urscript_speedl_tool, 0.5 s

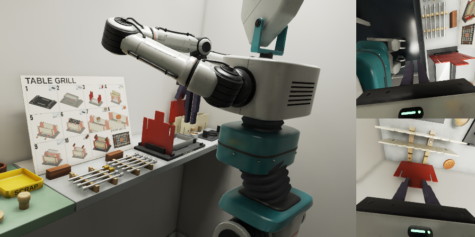R 35 217 1576, -31 93 21, -56 0 -83, 44. L 69 214 984, -1 100 0, -83 0 56, 13. Base. Camera 397, 2 21 98, 99 -12 0

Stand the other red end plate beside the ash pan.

speedl(in_tool([0.017, 0.068, -0.122, -0.22, 0.00, -0.58]), a=5) # right
rq_move(188) # right
speedl(in_tool([0.000, 0.000, 0.000, 0.00, 0.00, 0.00]), a=5) # left
rq_move(228) # left
set_base([0.000, 0.000, 0.000])
